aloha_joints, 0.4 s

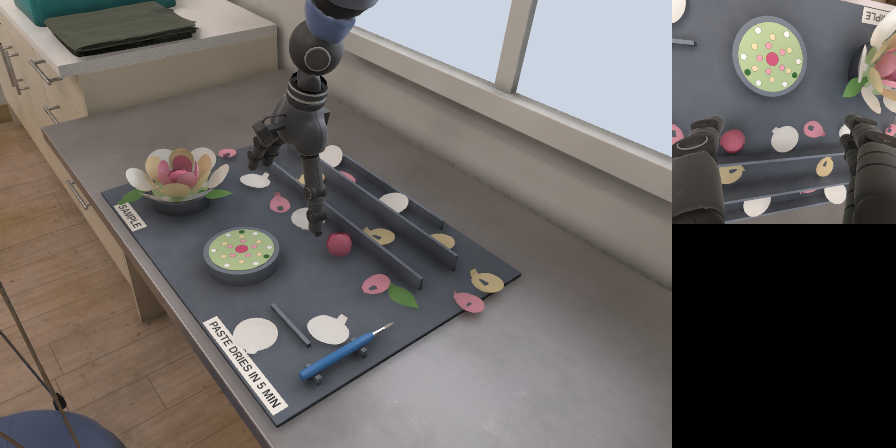R joints 72 73 -108 117 -53 -10 58, 506 -420 115, -1 22 -98, 37 91 20, 152, tips 0 -92 177, 15 90 178, -15 90 178. Torso joints 922. Base. Camera -132 -900 634, 69 41 -60, 53 -85 3
[1.257, 1.283, -1.880, 2.041, -0.917, -0.174, 1.020, 1.00, 0.000, -0.092, 0.177, 0.015, 0.090, 0.178, -0.015, 0.090, 0.178, 0.922, 0.000, 0.000, 0.000]

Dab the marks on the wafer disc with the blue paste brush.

[1.139, 1.417, -1.800, 2.063, -0.904, -0.223, 0.902, 1.00, 0.000, -0.092, 0.177, 0.015, 0.090, 0.178, -0.015, 0.090, 0.178, 0.923, 0.000, 0.000, 0.000]
